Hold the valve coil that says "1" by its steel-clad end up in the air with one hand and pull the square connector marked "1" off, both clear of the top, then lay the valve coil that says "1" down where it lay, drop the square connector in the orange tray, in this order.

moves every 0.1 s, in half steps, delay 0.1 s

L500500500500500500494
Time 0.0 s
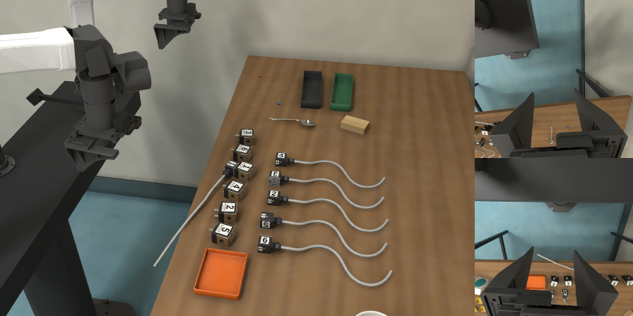C538 R425654455500600500518500598075 L448654593499600502518498598075

L506502485
L521506461499504497492
L534514434498506496500
L545520415497508494493
L554520404498508492500
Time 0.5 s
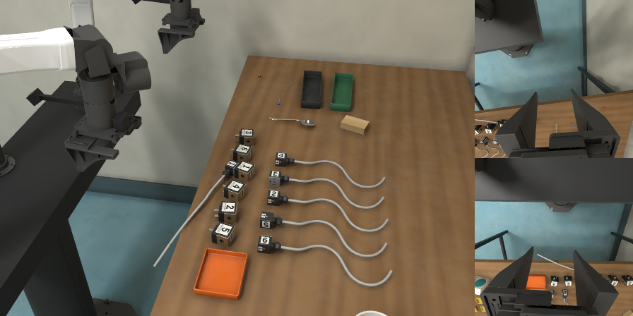C538 R425654455500600500518500598075 L451655586501600502521498598063

L559518400497508494500
L559522396497510494500
L558524397497510494500
L559524396497510494500
L560522394495508492500
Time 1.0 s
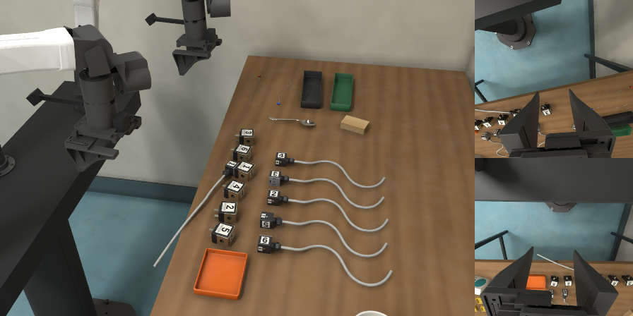C538 R425654455501600500518500598075 L466661559507600499529499596056

L559524393496508491500
L558526395497510494500
L558530397497510494500
L561530401497510494500
L560532403497508494500
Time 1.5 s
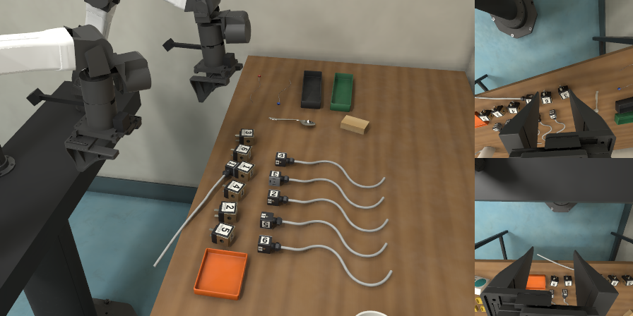C538 R425654455501600500518500598075 L479667536513599495536500593056

L561534401498508492500
L558540402498510492500
L554542404497510494500
L552546412499508495500
L549550422500506496500
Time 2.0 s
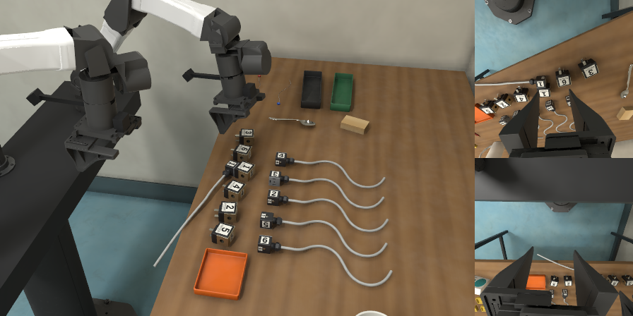C538 R425654455501600500518500598075 L495676509519598490544500590056

L538550439
L524548459
L511536481
L502520492
hold
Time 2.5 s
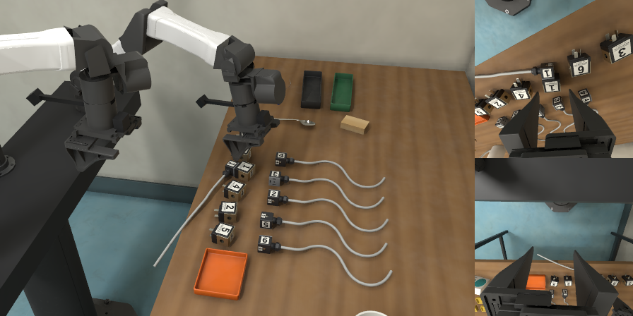C538 R425654455501600500518500598075 L502686498521597490545500589056

hold
L500508500
L506526494
L508546486499502502500
L515562486
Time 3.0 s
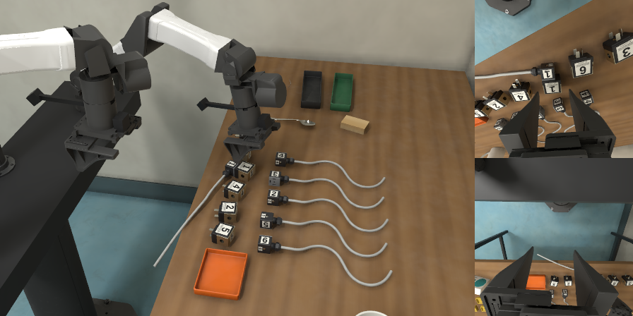C538 R425654455501600500518500598075 L503689497520597490546500589056

L515564483499502502500
L512554488
L507540492
L504522493
hold
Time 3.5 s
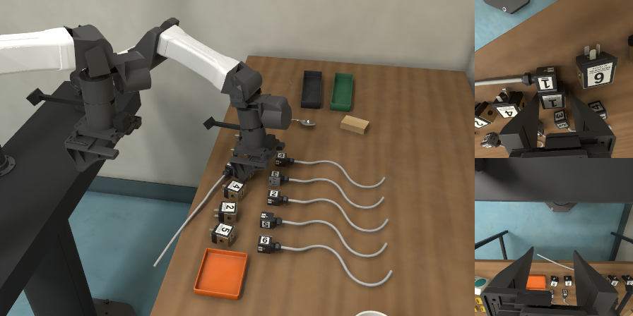C538 R425654455501600500518500598075 L506701495520597489546501589056

hold
hold
L498510496499500502460
L498510496499500502460
L496512495499502502460
L498512496502502501490
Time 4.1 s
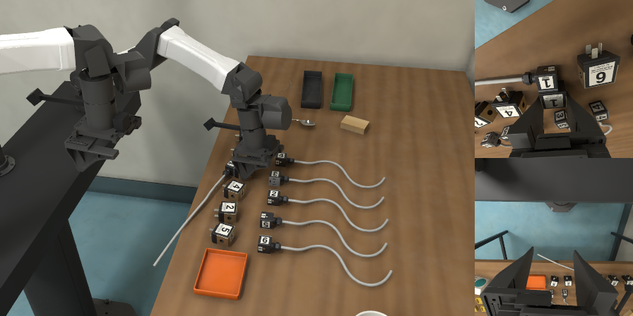C538 R425654455501600500518500598075 L506700495520597488546501589040

R506498501502500497494 L494498494499502502490
R516496505508502491500 L495470497496500502490
R526494506515504483494 L490440489489500507500
R538492506521506475500 L490410482478498513500
R546490509525508473495 L492400479472490516500
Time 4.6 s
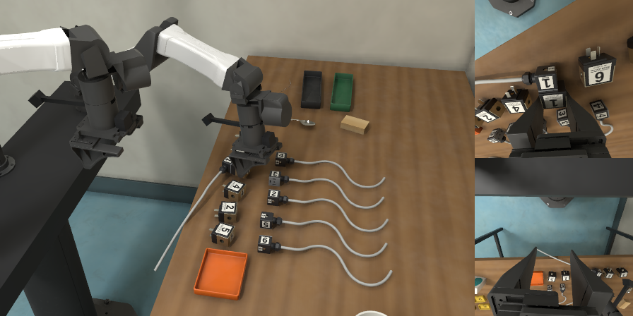C538 R428654456506600504519494598063 L504697495516598487546504589040

R546490513526508471500 L491414483475478515500
R544492512526506471494 L487436487482470519500
R544492512526506471500 L481452489485466521500
R544492512526508471500 L479460488486464520500
R546492513526508471500 L477464488486462520500
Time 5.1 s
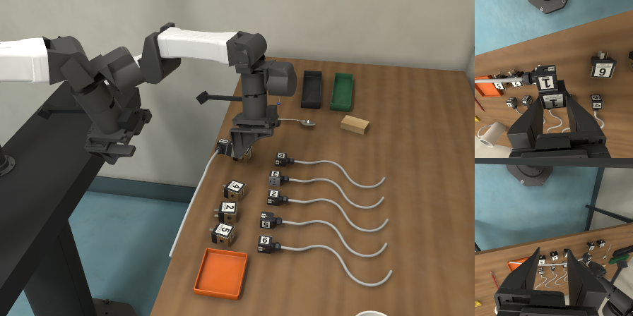C538 R440652458533591525521467592052 L502678490508595470524527593040

R544494512525506473500 L477460488485464517500
R544494512526506471500 L485438482482462508500
R541492513526508471500 L488430477480462502500
R541490513526508471500 L487436474483460501500
R543490514526508471500 L486444476486460504500
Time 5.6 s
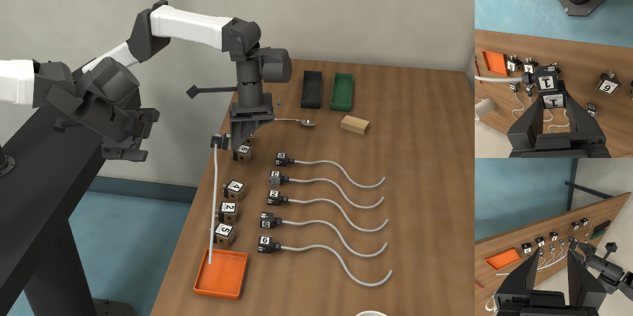C538 R452651461556573540516444581052 L497672487506593464490536593040

R542494515526508471500 L485452477490460506500
R541494517526506471500 L478462475491460507500
R541496517525506473500 L474464473493462508500
R543496518526506471500 L473462470492460505500
R539500521525506473500 L476458470491460504500
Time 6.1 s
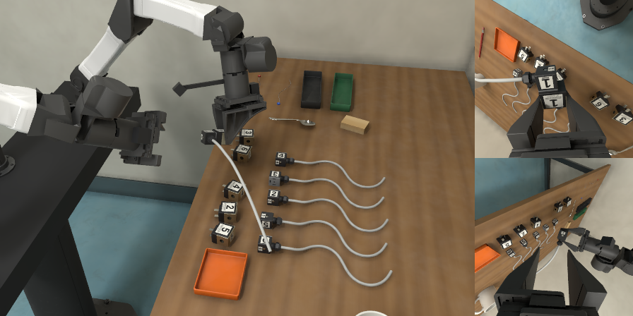C538 R461649465572550548505427568052 L492666484511593464459537583040

R531506518523506477500 L480462474492464502500
R525508513518506481500 L490462478491472499500
R515506506512504488500 L496468484492482498500
R507504504
R501502503503500499500
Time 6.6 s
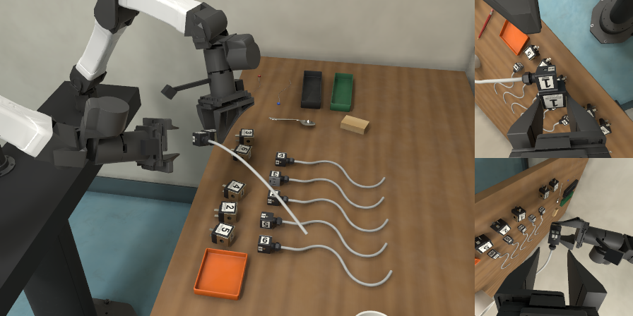C538 R469649468582526550493417555052 L487662479516593466436536568040

hold
R499506502 L503478490
hold
hold
hold
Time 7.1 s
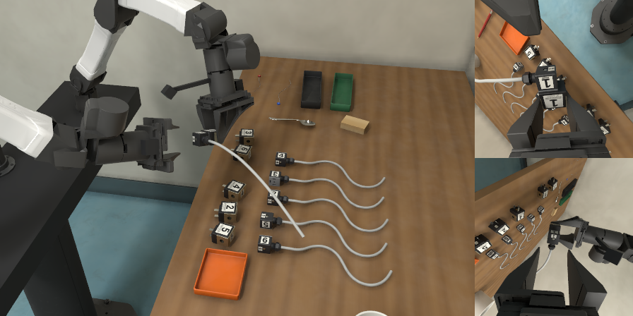C538 R469649468582526551493417555052 L487662479516593466436536568040

hold
hold
R517514515505500503500
R536522530509498505500
R550524541510498506500
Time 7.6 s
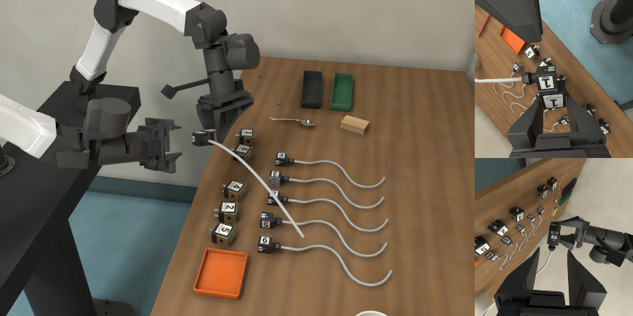C538 R471651470582526551493415553052 L487662479516593466436536568040

R551516544511498504500
R543510537
R532508528
hold
R508502507
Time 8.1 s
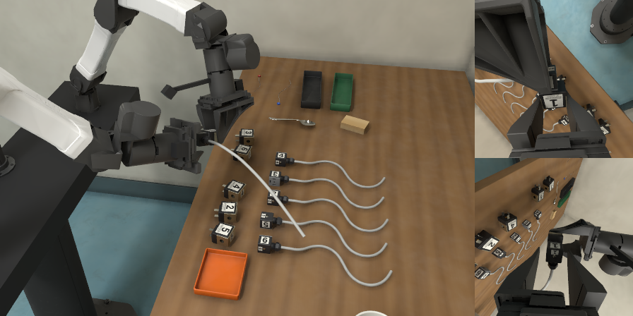C538 R481655478581525553495413548052 L487662479516593466436536568040

hold
hold
R502500504500500500460
R502500504500500500460
R503500502500500500460
R503502502500500500472
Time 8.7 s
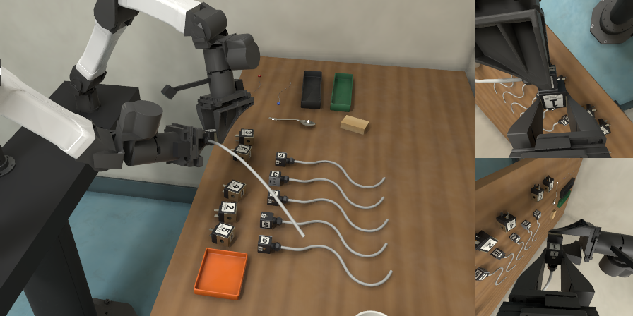C538 R481655478581525553495413548028 L487662479516593466436536568040

R500502504 L509480496495498492500
R499500502502498501500 L538488518502490485500
R495498501501496503500 L568500542510482478500
R488496505501494503500 L601506569518472469500
R485496503 L629512597527462462500
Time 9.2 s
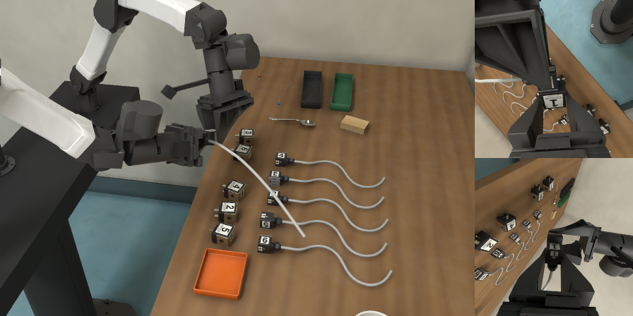C538 R482654478581525553495413548027 L489663481517593467435536567040

R480494502502492504500 L646514614532458458500
R478494501 L659518629536454454500
R478494501502490504500 L666518640538450451500
R476494502 L673520648539448449500
R474492501 L676522655542446448500
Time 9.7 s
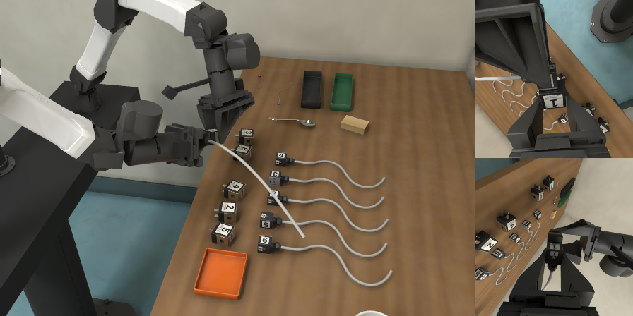C538 R482654477581525553495413548027 L490663482519593469434535566040

R478490501502490504500 L643514631533454459500
L565498559
L521486496
hold
hold
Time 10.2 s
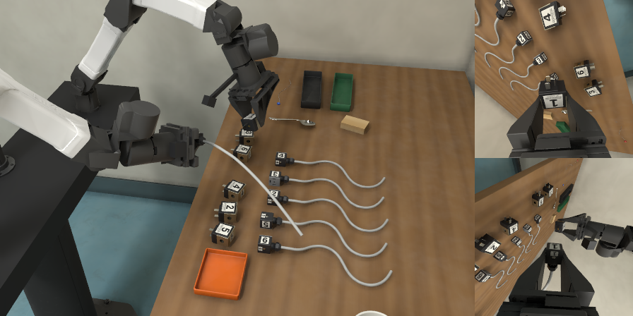C538 R478655477578527556496412548027 L512668505541591496426536556040

hold
hold
hold
R501492487496498502500 L509490489501510491500
R505492473491496507500 L506496485504520493500
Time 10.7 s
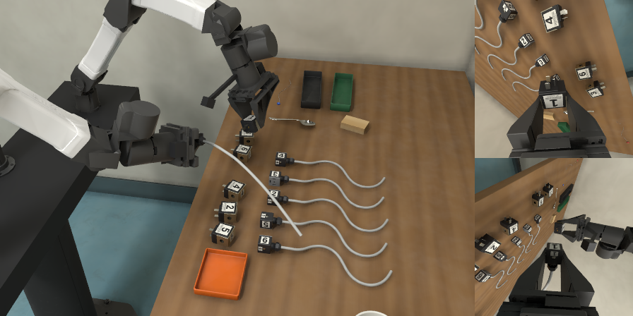C538 R478655477578527556496412548027 L512668503541591495427537557040

R508492458485496510500 L502504485508530495500
R511492451481496512500 L500508484509534496500
R510490448480496514500 L499512483508536498500
R512490449478496513500 L498512480508536498500
R510492448478496513500 L497512482507538500500
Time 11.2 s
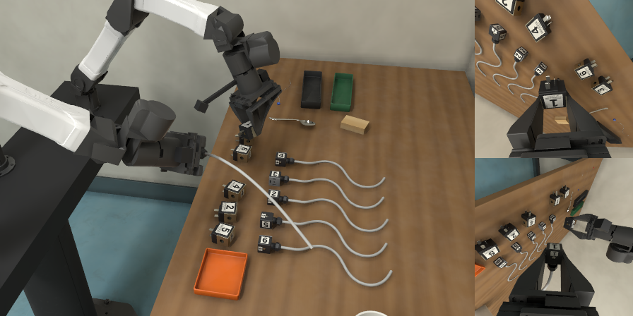C538 R480657466571546553506421561027 L510672501540591492445531577040

R511496446478496513500 L497512482507538500500
R512502444477496515500 L497514482507538500500
R511510446477496515500 L496516484507538500500
R511512446478496517500 L497516485509538501500
R512512444478498517500 L496516486509538501500
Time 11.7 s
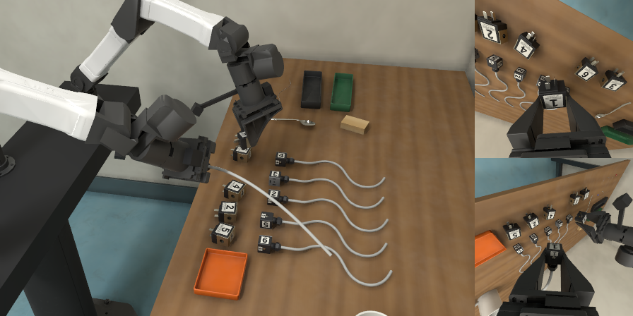C538 R481658453562565545514435575027 L508678498535593488472522593040

R513512447477498515500 L496518486509538501500
R511516446477498515500 L495520488509538501500
R511520446476496516500 L498520487509538501500
R511522446476496516500 L498520487509538501500
R510526448476498516500 L500520488509538501500
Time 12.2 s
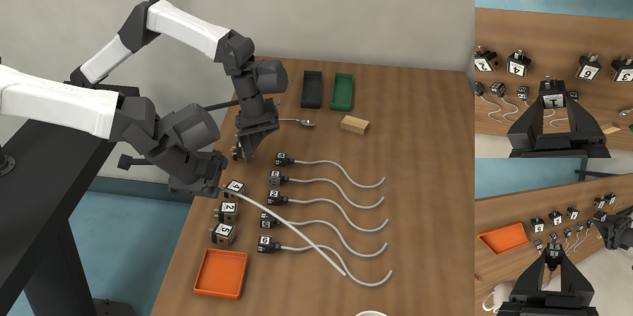C538 R483663440549581532520453586027 L507684496528595487503513599040

R509530450476498516500 L499522490509538501500
R509532450476498516500 L498522492508538502500
R511534451476496516500 L498520492508538502500
R509534454476496516500 L500520493509538501500
R507534457476498516500 L500522493509534501500
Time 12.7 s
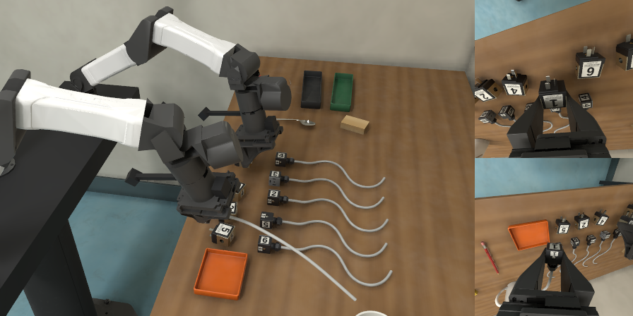C538 R484671428536592516523474594027 L506691495522597488534504594040

R506538459476498516500 L500530493506524501500
R507540460478498517500 L501536494502512501500
R505536468482498515500 L503532495
R504528477485498510500 L500522496
R502514485 L500512496
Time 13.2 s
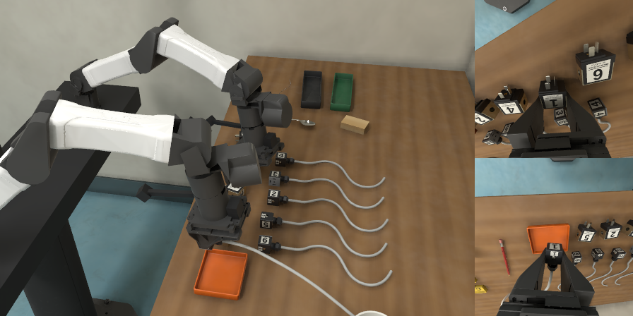C538 R485680420522597501523494597027 L506699495520597489546501589040

hold
hold
hold
L500500496498502499516
hold
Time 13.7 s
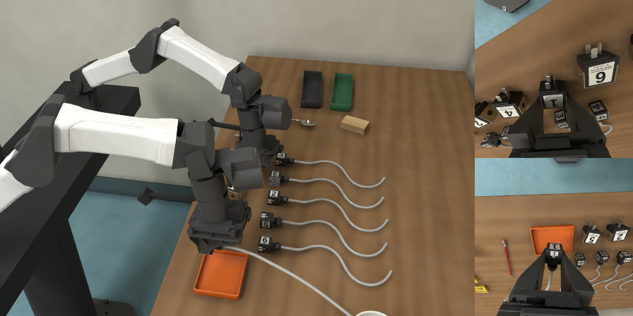C538 R485681419521598498523496597027 L506700495520597489546501589040

hold
hold
R502502497 L499498497
R508512495 L497484498
R515524495 L489464498
R521538496 L481438505
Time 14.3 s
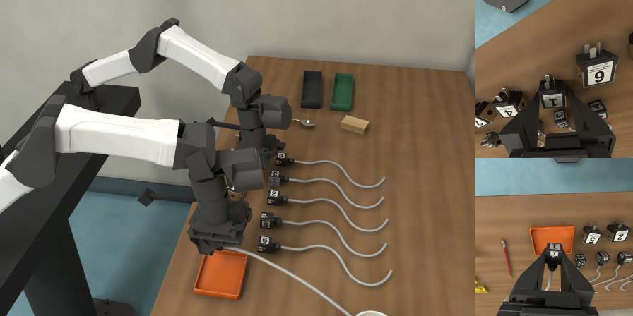C538 R486682419521598499523496597027 L506699495520597489546501589056

R524548495 L469416505
R522550494498500499500 L462406510
R516550496 L452408511
R512542495 L449426507
R509536493 L454446508
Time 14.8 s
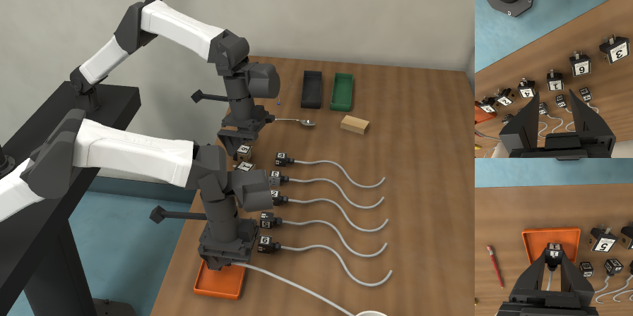C538 R490694419521598498523497597027 L498680498521597488547501588056

R503524495 L470468503
hold
L494494499
hold
hold
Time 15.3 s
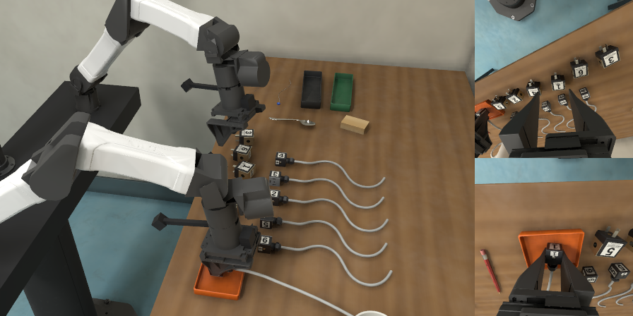C538 R490697419521598498523497597027 L493675499520597488547501588056

R500506496499500502521 L498492496
hold
R501504494498500499500
hold
R500502496
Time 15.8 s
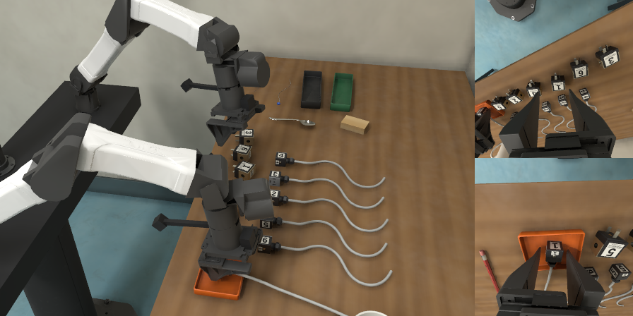C538 R490698419521598498523497597048 L493675499520597488547501588056

R499482495
R494460494
R485434494
R478412494
R465402496
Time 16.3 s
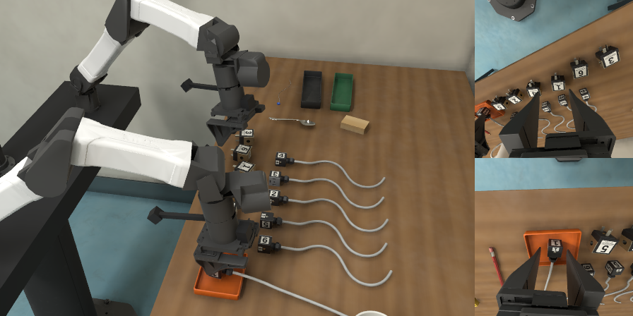C538 R488690418520598498523497597048 L493675499520597488547501588056

R453408493
R449428488
R452450490
R467474492
R482488494
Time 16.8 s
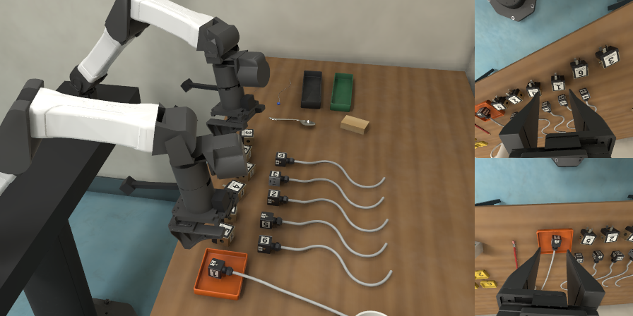C538 R478673417521598498523497597048 L493675499520597488547501588056

hold
hold
hold
hold
hold
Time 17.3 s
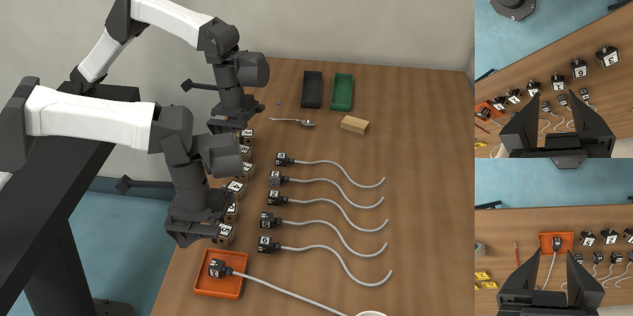C538 R477673417521598498523497597048 L493675499520597488547501588056

hold
hold
hold
